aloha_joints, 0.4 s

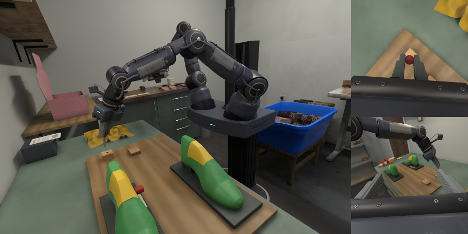R joints 4 -3 -29 135 77 72 44, 370 -176 286, 58 81 -7, 81 -58 -10, 110. L joints -29 64 -35 52 32 51 121, 702 13 123, 34 -31 -89, -81 -58 -11, 16. Torso joints 495. Base. Camera 771 671 356, -49 -81 -31, -84 54 -9
[-0.498, 1.116, -0.611, 0.914, 0.557, 0.899, 2.110, 0.15, 0.070, -0.045, -0.509, 2.358, 1.343, 1.262, 0.760, 1.00, 0.495, 0.000, 0.000, 0.000]

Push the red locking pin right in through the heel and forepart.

[-0.623, 0.900, -0.606, 1.267, 0.572, 0.524, 1.852, 0.07, 0.070, -0.042, -0.510, 2.359, 1.344, 1.262, 0.757, 1.00, 0.495, 0.000, 0.000, 0.000]
